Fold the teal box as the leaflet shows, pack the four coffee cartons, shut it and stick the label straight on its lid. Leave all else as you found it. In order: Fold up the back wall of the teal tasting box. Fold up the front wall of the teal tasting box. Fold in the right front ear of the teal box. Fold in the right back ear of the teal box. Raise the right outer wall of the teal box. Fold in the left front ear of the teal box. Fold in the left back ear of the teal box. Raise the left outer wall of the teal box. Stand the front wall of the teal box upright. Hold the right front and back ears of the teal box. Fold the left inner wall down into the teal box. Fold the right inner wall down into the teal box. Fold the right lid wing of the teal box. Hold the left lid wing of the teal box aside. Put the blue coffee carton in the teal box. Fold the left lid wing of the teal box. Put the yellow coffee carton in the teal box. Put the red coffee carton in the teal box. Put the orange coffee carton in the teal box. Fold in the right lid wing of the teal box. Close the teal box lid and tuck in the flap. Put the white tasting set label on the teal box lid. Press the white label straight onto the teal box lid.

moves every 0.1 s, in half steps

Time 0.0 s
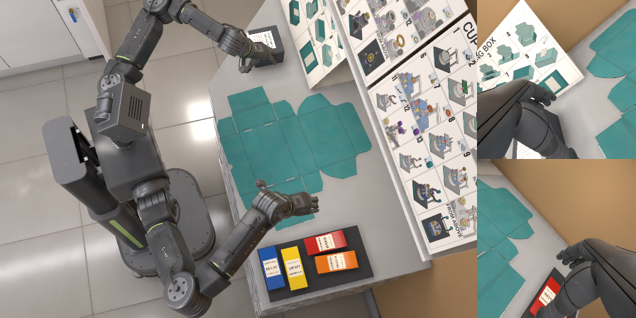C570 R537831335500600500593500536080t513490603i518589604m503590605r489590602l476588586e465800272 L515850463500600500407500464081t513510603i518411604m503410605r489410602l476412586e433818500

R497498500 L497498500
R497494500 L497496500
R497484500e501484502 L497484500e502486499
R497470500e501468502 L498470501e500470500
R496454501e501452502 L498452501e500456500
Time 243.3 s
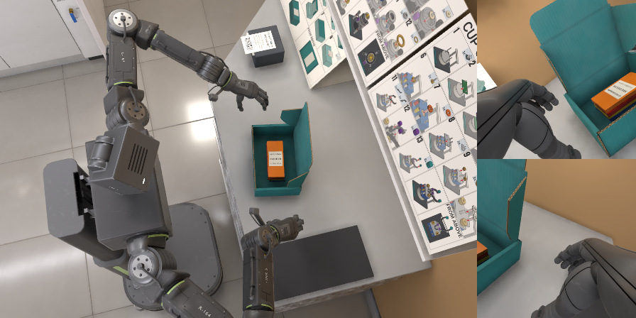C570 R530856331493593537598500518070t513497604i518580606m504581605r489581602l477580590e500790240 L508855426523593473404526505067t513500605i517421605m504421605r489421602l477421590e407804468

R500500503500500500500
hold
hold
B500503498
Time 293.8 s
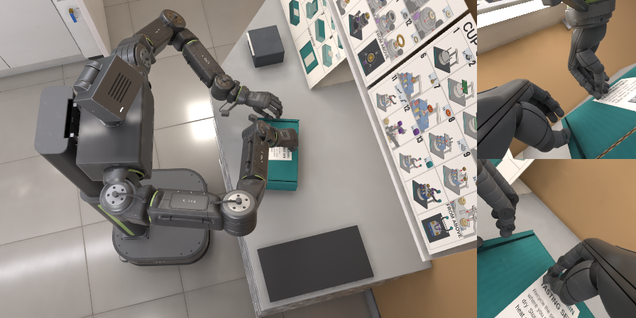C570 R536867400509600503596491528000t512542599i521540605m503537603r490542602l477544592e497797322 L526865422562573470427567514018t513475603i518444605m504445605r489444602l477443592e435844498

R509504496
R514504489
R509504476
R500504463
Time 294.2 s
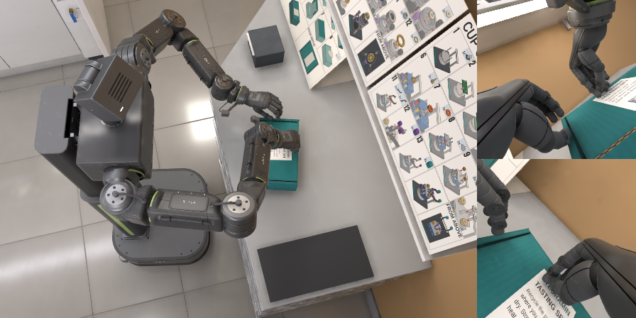C570 R537866398509600503595491528000t512542599i522542605m503537603r490542602l477544592e496797321 L526865422561573470427567514018t513475603i518444605m504445605r489444602l477443592e435844498

R494506452 Lt494526501
R492502449
R494484455
R493466468e490472470 Lt494525501
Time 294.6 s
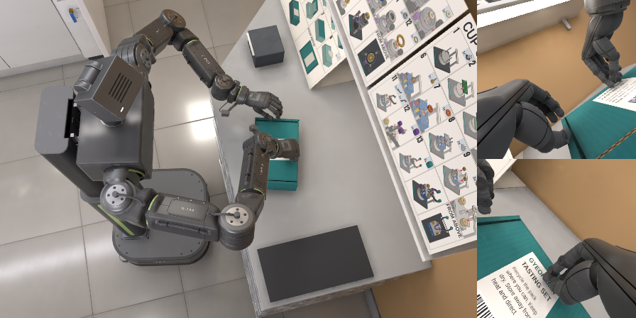C570 R536865390509600503596491528000t512542599i522542606m503537603r490542602l477544592e495797313 L526865422561573470427567514018t513475603i518444605m504445605r489444602l477443592e435844498

R495466484
hold
R499494498
Ri499498499
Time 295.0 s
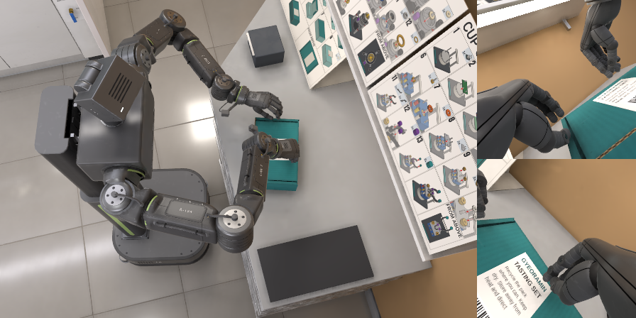C570 R536862388509600503596491528000t512542599i522542606m503537603r490542602l477544592e494793311 L526865422561573470427567514018t513475603i518444605m504445605r489444602l477443592e435844498

hold
Ri499499500
Ri499499500
R500500500
R501500502
hold
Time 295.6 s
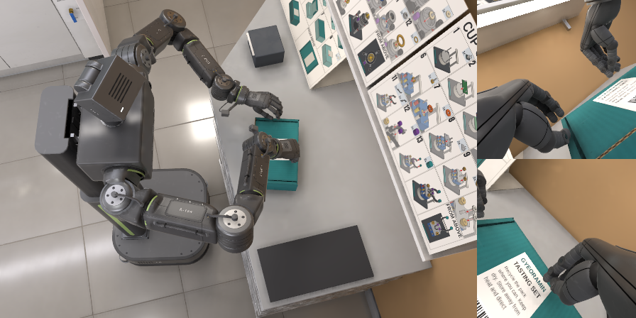C570 R536862388508600503596491528000t512542599i521542606m503537603r490542602l477544592e494793311 L526865422561573470427567514018t513475603i518444605m504445605r489444602l477443592e435844498

hold
hold
R482488459505506496500t494494501 L496474508501500502500
R465476419510512493500t494487503i500503501m498510503r499506501l499506501 L492440519502498503500
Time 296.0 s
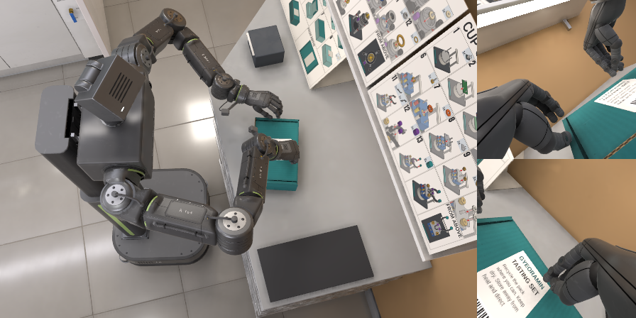C570 R535861385510599504596490526000t512541598i521542606m503537603r489542602l477544592e494793310 L526863423561573470427567514028t511485605i518444605m504445605r489444602l477443592e435844499

R451466387512518489500t494475504i501515503m498520504r500513501l498515502e450492383 L478422544506496508500
R443464377514520489500t494468503i500524501m497527503r500521501l499523500e437492382 L465424566507492512500t501495500
R442464376514520489500t498476501m500519500r501516500l501518499e424494382 L456434585506490515500t504482500
R445464379513520490500t501488500i498512498m501510499r500509499 L456444588506490515500t504481500
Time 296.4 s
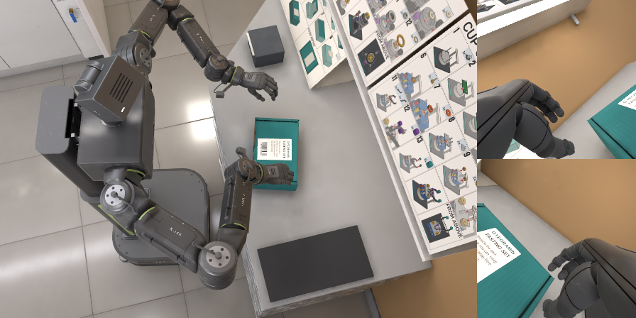C570 R528855367516598510597482516036t507513602i521562607m501561607r489561603l476565593e483792289 L521852433557578474422562513032t510489605i518444605m504445605r489444602l477443592e432828508

R446466381513520490500i498506498m501507499r500505499l501505499 L469462563506492511500t503488499
R449468385511518492500t503500501i498503499m501504500r500505499
R463478418508514494500m501503500 Lt501497500
Rt502501501i499500500 L498498501
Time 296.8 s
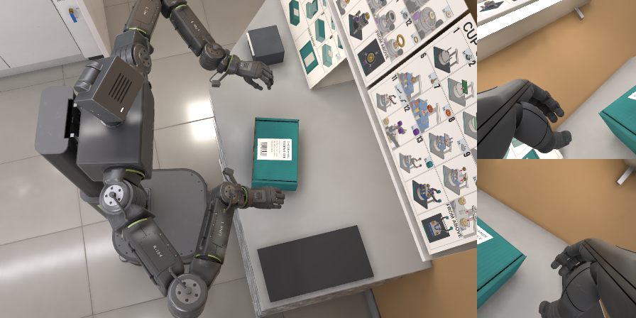C570 R519850347524596515597476503045t510510603i519568606m503568606r489568602l477570592e466794270 L517847441554581478419558512020t512477604i518444605m504445605r489444602l477443592e427816512

Rt502501501
Ri499500500
R498500501
hold
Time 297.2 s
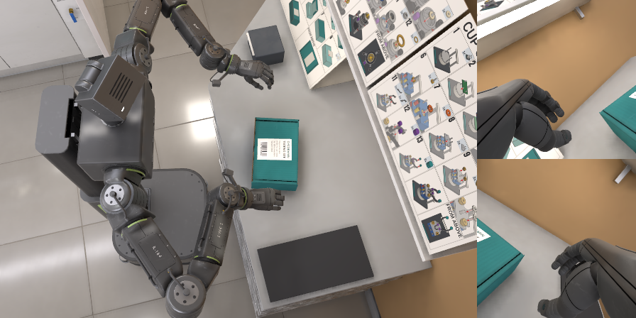C570 R519850347523596515597476502045t511510604i518568606m503568606r489568602l477570592e464795269 L518847441554581478419558512019t512477605i518444605m504445605r489444602l477443592e427816512

Rt501500500
Rm501500499
hold
hold
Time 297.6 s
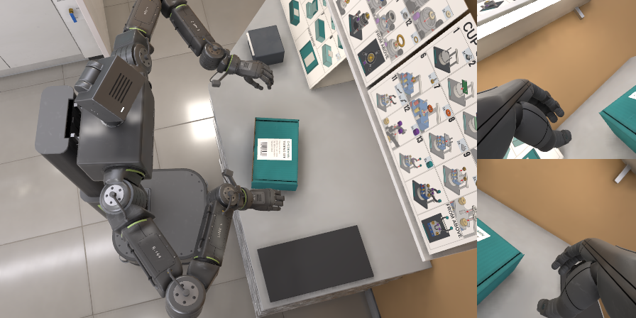C570 R519850347523596515597476502045t512510604i518568606m504568605r489568602l477570592e464795269 L517847441554581478419558512019t512476605i518444605m504445605r489444602l477443592e427816512

hold
hold
hold
hold
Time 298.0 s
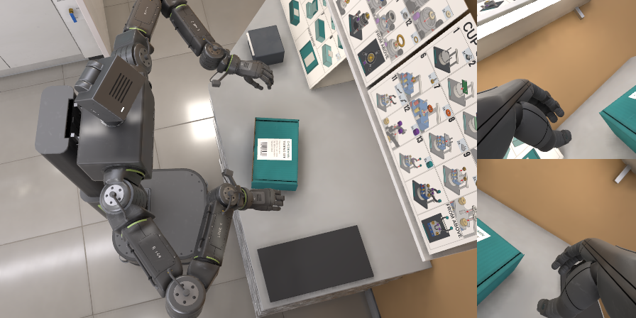C570 R519850347523596515597476502045t512510604i518568606m504568605r489568602l477570592e464795269 L517847441554581478419558512019t512476605i518444605m504445605r489444602l477443592e427816512

done
